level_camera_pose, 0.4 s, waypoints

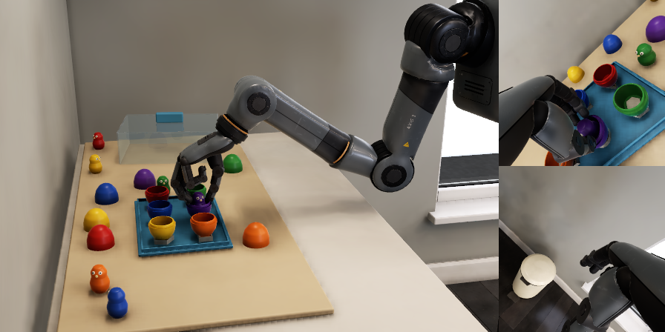R 608 396 1736, 0 100 0, -36 0 93, 96, tips 17 -13 122, 29 106 123, 6 107 125, -18 107 121. L -102 491 1184, -3 100 -5, 99 4 11, 27, tips 17 -25 123, 26 -70 124, 6 -67 125, -13 -42 57. Base. Camera 1386, 0 34 94, 100 1 0
R652599684500600500464500593096t500500500i500500500m500500500r500500500 L474623546497600495599504511027t500500500i500500500m500500500r500500500 B500500500

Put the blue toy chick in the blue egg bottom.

L474622546497600495599504511032t500502500i500499500m500495500r500501504
